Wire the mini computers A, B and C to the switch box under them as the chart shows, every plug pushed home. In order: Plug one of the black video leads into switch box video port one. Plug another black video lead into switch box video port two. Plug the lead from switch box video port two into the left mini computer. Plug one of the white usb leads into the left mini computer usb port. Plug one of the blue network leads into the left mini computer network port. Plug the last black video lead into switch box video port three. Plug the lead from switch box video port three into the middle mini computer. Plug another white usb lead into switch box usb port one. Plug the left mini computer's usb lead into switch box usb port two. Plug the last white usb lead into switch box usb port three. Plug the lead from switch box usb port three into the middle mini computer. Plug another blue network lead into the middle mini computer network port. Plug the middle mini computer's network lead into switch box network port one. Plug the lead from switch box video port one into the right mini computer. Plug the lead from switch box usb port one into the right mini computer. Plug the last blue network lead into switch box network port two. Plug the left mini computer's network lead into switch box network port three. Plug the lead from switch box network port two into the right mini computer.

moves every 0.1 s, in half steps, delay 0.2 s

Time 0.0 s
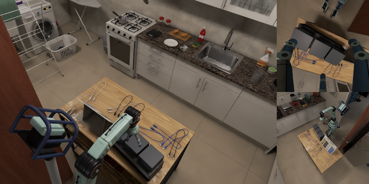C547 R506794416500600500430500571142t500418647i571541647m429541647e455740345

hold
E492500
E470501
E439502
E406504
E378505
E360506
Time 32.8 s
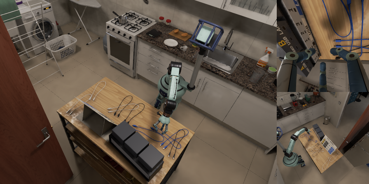C547 R570853467481590462598518494046t500469647i527516647m474515647e599768571

R504506499486520473500
R506504501486520473500
R506504501487522472500
R506508498489522473500
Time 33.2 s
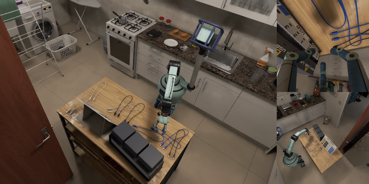C547 R572855466493589454597496478046t500469647i527516647m474515647e596767573

R506508498488524476500
R507508499488526476500
R507506499490526475500
R507506499491526476500
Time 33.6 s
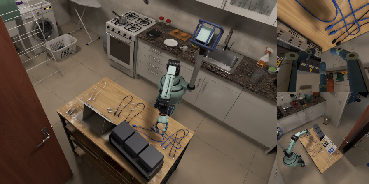C547 R573856466501585447589475462046t500469647i527516647m474515647e594766575

R509506498492526478500
R509506498492528478500
R509508498494528479500
R509508498494530479500
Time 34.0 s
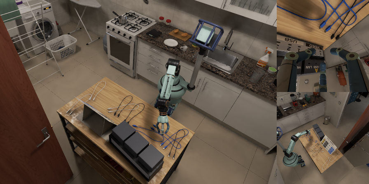C547 R575857466504581441574458448046t500469647i527516647m474515647e593765576

R509508498494530479500
R509508498495530481500
R509508498495530481500
R509508498495532481500
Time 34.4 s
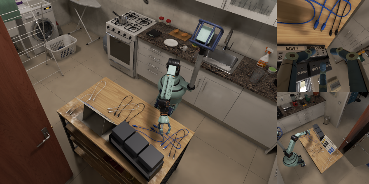C547 R576859465503577437553445435046t500469647i527516647m474515647e594765577

R509508498495532481500
R509508498495530481500
R509508498495530481500
R507508497495530481500
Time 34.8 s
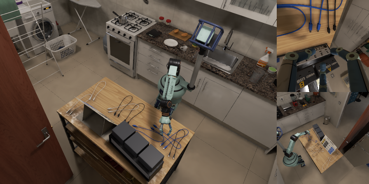C547 R578860465498575434528437428046t500469647i527516647m474515647e596764576

R509508498493530482500
R509508498493530482500
R510508497494530479500
R509510498494530479500
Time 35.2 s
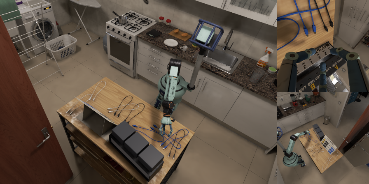C547 R580862464493572431501431428046t500469647i527516647m474515647e597764576

R509510498493530482500
R509510498492528481500
R509510498491528479500
R506508498488528479500
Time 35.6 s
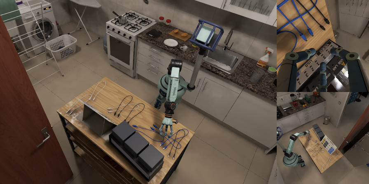C547 R582864464487570430475429434046t500469647i527516647m474515647e599765575

R509508498486528480500
R510510497488528479500
R510510497488528479500
R509510498489528480500
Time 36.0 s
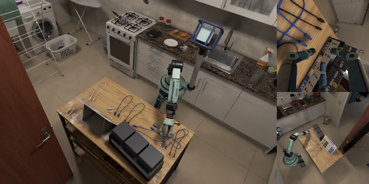C547 R583866463483566427451430448046t500469647i527516647m474515647e601766573

R509510498488528479500
R509510498488528479500
R509512498488528479500
R509512498489528480500
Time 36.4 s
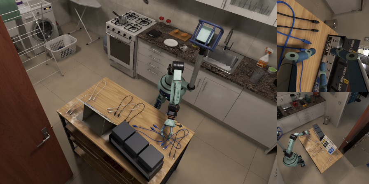C547 R585868463478563426431436466046t500469647i527516647m474515647e603767572

R510512497488530482500
R510510497488530482500
R510510497488530482500
R510512497489530483500
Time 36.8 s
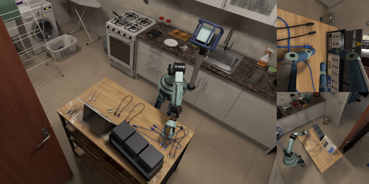C547 R587871462470560426417445489046t500469647i527516647m474515647e606769569

R510512497490530485500
R512512496490530485500
R509510495490530485500
R506506498494520492500
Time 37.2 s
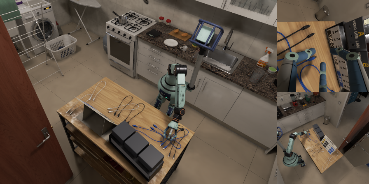C547 R589873462461559429411456512046t500469647i527516647m474515647e609772566

hold
hold
hold
R503506497497514493500
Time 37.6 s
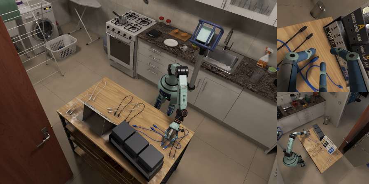C547 R589874461456558432411462525046t500469647i527516647m474515647e612774564

R509512495493528488500
R512512496494532487500
R509510495494532487500
R509512495493534485500
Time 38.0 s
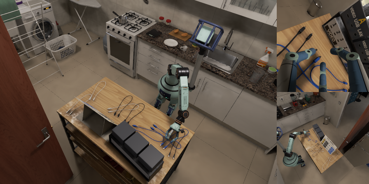C547 R590876461451559436413468537046t500469647i527516647m474515647e614776563

R509514495495534484500
R509514495496534485500
R509512495496532485500
R509512495496532483500
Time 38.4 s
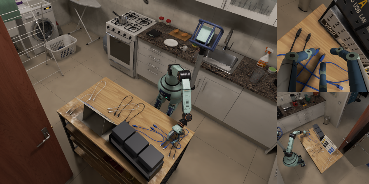C547 R592878461443563447422479559046t500469647i527516647m474515647e618781559

R507512497496532483500
R507514497496532483500
R507516497496530480500
R508516494498526481500
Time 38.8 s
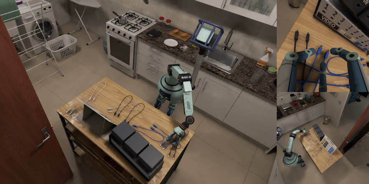C547 R594881460440568458435489575046t500469647i527516647m474515647e620787556

R506518495499524483500
R506524498500516487500
R506524498501510492500
R502516499
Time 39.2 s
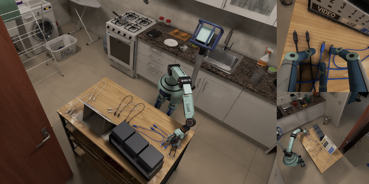C547 R596886460443576470453499588046t500469647i527516647m474515647e621793553

R500506500
hold
hold
R475506492501506502500t500505500i495497500m505497500
R453516484504510502500
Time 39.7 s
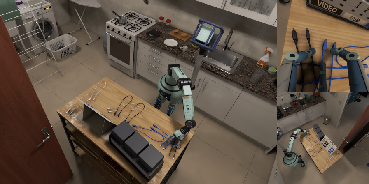C547 R596889460444578472455499589046t500469647i527516647m474515647e621797552

R453524484504508502500t500505500i495497500m505497500
R468524490504504502500i496498499m503498499
R483528495501502502500t500509497i488493495m512493495
R495528497t500503499i495497498m505497498
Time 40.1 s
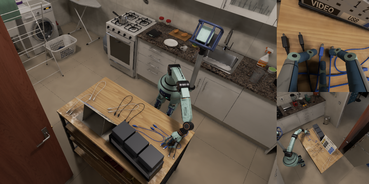C547 R589891457442578477460497592036t500474647i523513647m478513647e619804549

R499518498t500508497i490494496m510494496
R500506500500500500500t500497502i505503503m494503503
R500504500i506503503m491504504
Rt500495502m488505505
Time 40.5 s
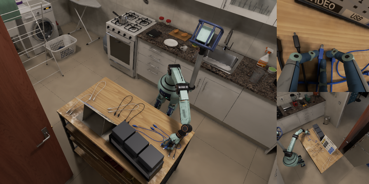C547 R587896457441578478461496592018t500480645i514508644m487508643e618809548

Rt500498501m487505505
Rt500505500i496498500m497500504
R501508502m499500503
R501510502t500506500i495497500m500499502
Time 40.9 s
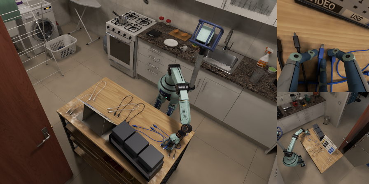C547 R587896456441578478461496592025t500476647i519511647m487509644e618809548

R499510498t500501500i495497500m500498502
R497510500i495497500m495500502
R497510500i495497500
Ri495497499
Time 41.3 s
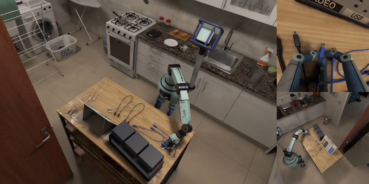C547 R587897457441578478461496592016t500481647i515509647m491508645e618809548

Ri495497500
Rt500510496i490494494m504495498
Rt500519491i479488485m514489490
Rt500526485i472483475m523484481
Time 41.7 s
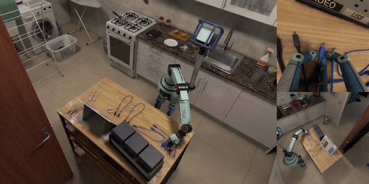C547 R587897457441578478461496592011t500481647i509506648m493507644e618809548

Ri474483477m522484482
hold
hold
R498502501
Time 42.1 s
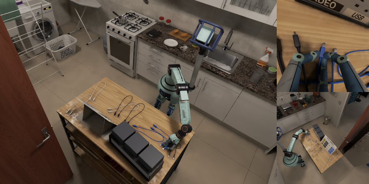C547 R587897456441578478461497592006t500483646i506506645m495507643e618810548

R498494501
R498480501
R500460500t500519490i480486484m515487488
R501458502t500517491i482488486m513489490
R501476502
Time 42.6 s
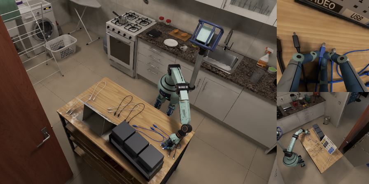C547 R587896457441578478461496592006t500483646i506506645m495507643e618808548

hold
hold
hold
hold
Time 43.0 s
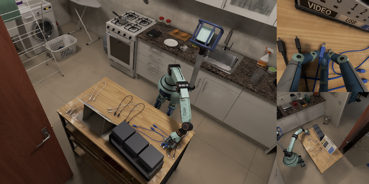C547 R587890457441578478461496592007t500483646i506506645m495507643e618804549

R500488500
R500476500497500500500
R500462500
R500454500497500500500
R501448502494500499500
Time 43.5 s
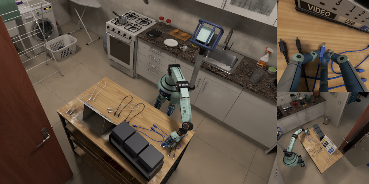C547 R587887457441578478461497592007t500483646i506506645m495507643e618802550

R500448503494500499500
R500438503494500499500
R500426503493500501500
R500412503493500501500
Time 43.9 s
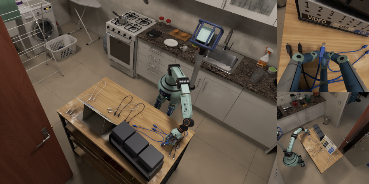C547 R587877457441577475461500592007t500483646i506506645m495507643e617794553

R501404504493500501500
R501400504490500500500
R499400506488498502500
R501400507490498503500
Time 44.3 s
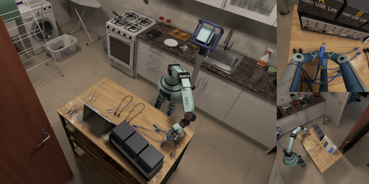C547 R587858457441575470460505592007t500483646i506506645m495507643e617783558

R501398507490498503500
R501400507490498503500
R501400507490498503500
R502400509490500503500
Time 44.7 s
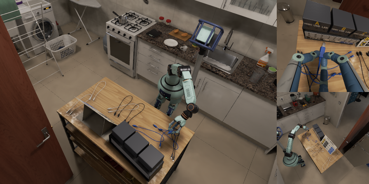C547 R587836458440571463459513590007t500483646i506506645m495507643e617772566

R503398510490500503500
R502400512489498506500
R500400513491498508500t500519491i481487485m514488489
R501402514491498508500t500521489i478485482m517486486
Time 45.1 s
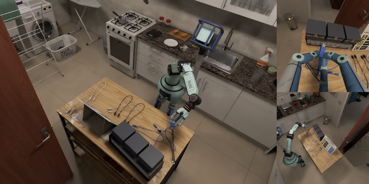C547 R588814460439567457458519589007t500483646i506506645m495507643e617764573

R503402513491498508500t500523487i476484479m519485484
R503402516491498508500t500524486i475483478m521484483
R502404519491500508500
R504404520492500509500
